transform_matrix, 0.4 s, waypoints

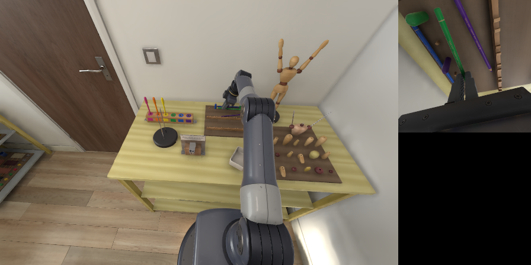R 756 54 46, 10 31 -95, -99 3 -9, 6. Base. Head 4 50. Camera 19 159 662, 64 4 -77, 7 -100 0
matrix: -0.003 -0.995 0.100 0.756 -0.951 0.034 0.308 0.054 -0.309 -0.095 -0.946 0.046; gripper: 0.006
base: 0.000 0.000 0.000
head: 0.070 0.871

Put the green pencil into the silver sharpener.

matrix: 0.413 -0.903 0.119 0.687 -0.844 -0.330 0.424 0.080 -0.344 -0.275 -0.898 0.113; gripper: 0.000
head: 0.070 0.868
